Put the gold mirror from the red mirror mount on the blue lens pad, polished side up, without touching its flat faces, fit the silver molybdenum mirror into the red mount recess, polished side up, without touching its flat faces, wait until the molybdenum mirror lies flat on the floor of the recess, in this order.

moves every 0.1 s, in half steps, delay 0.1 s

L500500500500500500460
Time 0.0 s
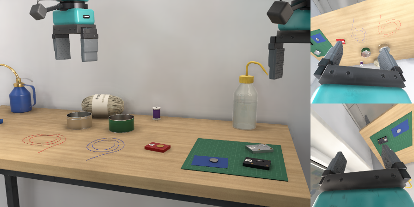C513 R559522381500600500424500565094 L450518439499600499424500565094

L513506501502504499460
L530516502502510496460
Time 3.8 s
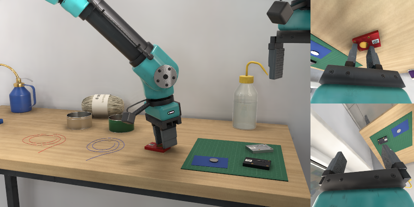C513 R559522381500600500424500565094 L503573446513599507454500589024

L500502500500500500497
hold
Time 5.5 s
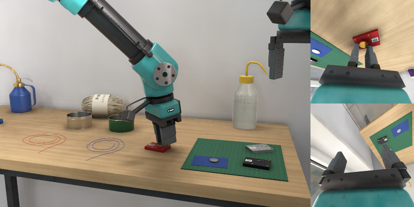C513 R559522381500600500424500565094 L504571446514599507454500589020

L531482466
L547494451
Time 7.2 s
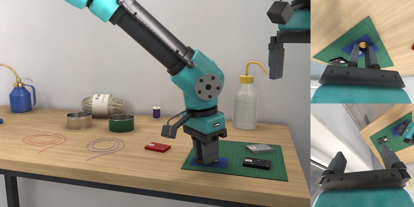C513 R559522381500600500424500565094 L526574422513599507454500589020

hold
hold
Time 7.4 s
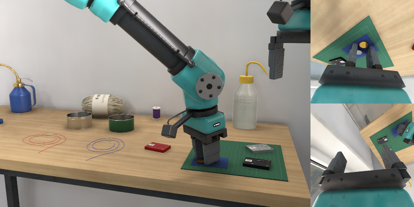C513 R559522381500600500424500565094 L526574422513599507454500589027

hold
hold
L500496500
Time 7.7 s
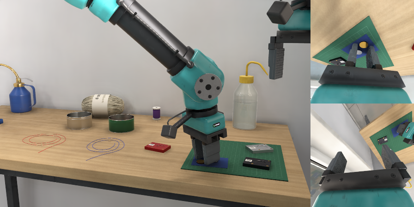C513 R559522381500600500424500565094 L526574422513599508454500589027

L501490502
L506480501
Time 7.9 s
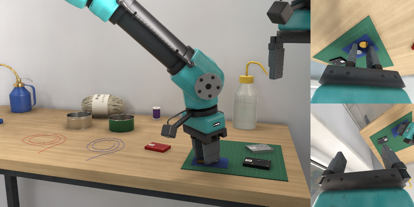C513 R559522381500600500424500565094 L526573422513599508454500589027

L513476501
L527480505
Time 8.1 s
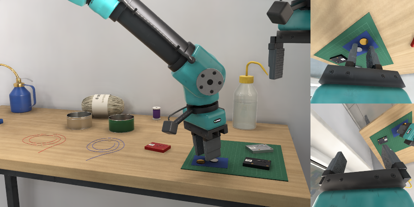C513 R559522381500600500424500565094 L527570422514599508454500589027

L536492505
L534504505
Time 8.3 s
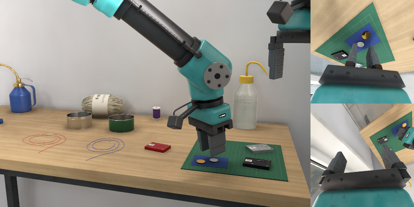C513 R559522381500600500424500565094 L531569423513599507454500589027

L522510505
L511508503
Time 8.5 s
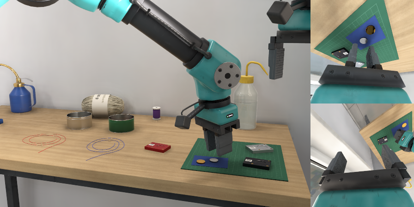C513 R559522381500600500424500565094 L534571423513599507454500589027

L504502502
hold
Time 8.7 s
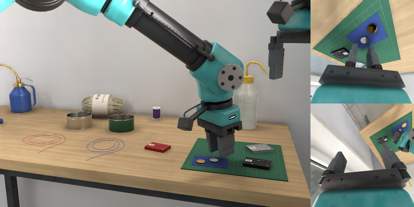C513 R559522381500600500424500565094 L534571424513599507454500589027

hold
L497508499
L494514499
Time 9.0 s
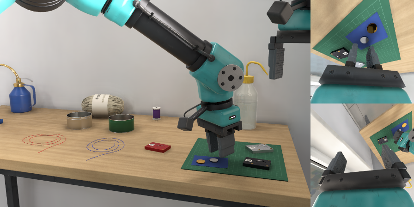C513 R559522381500600500424500565094 L534571424513599508454500589027

L494514499
L499512498
